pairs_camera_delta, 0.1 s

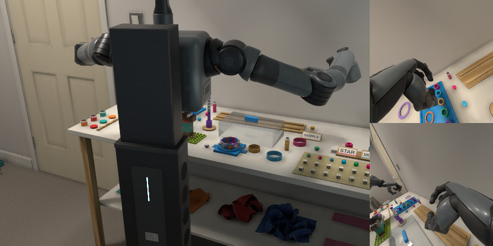R 469 -170 1675, -83 47 30, 1 -51 86, 10, tips 17 28 108, 26 65 109, 6 44 75, -13 40 66. L 24 -205 1911, 22 91 35, -50 41 -76, 8, tips 17 -29 107, 25 -63 108, 6 -44 75, -13 -40 67. Base. Camera 725, -3 -93 -38

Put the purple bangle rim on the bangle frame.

R: thumb thumb_x=+0 thumb_y=+0 thumb_z=+0 index index_x=+0 index_y=+0 index_z=+0 middle middle_x=+0 middle_y=+0 middle_z=+0 ring ring_x=+0 ring_y=+0 ring_z=+0 | L: position x=-24 y=-9 z=+36 rotation rx=-1.0 ry=-9.1 rz=-2.3 grip=+1 thumb thumb_x=+0 thumb_y=+0 thumb_z=+0 index index_x=+0 index_y=-1 index_z=+0 middle middle_x=+0 middle_y=+0 middle_z=+1 ring ring_x=+0 ring_y=+0 ring_z=+1 | base forward=+0 left=+0 turn_left=+0.0
